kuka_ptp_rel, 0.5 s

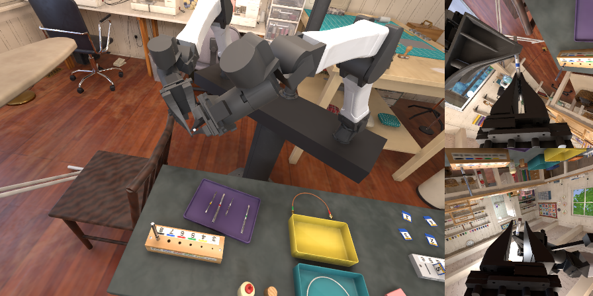R joints 21 38 83 -14 43 5, 563 32 199, 34 92 -20, -87 39 30, 21. L joints 17 37 57 38 71 35, 586 61 233, 58 -51 -64, 3 80 -61, 6. Camera 821 329 547, -55 -43 -72, -69 72 9

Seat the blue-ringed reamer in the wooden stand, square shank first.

R: PTP_REL {A1 -3.02, A2 -4.99, A3 6.48, A4 -0.35, A5 -2.83, A6 -1.18}
R: GRIP(20.6)
L: PTP_REL {A1 -0.41, A2 2.55, A3 -0.01, A4 -6.60, A5 5.26, A6 -7.21}
L: GRIP(0.0)
